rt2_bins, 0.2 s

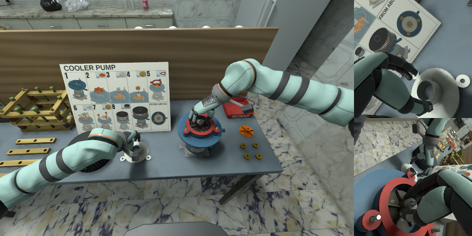R 459 -100 159, 0 0 -100, -10 100 0, 14, tips 13 25 104, 20 51 105, 6 52 105. L 442 150 47, 0 0 -100, -99 17 0, 51, tips 13 -8 105, 20 -71 105, 5 -71 105. Base. Head -2 41. Camera 150 -3 551, 65 -3 -76, -4 -100 1

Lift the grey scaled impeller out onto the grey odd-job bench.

0 128 128 135 128 128 128 255 128 125 130 128 130 129 128 130 129 128 128 128 128 128 128 95 128 128 128 128 128 128 128 128 128 128 128 128 128 128
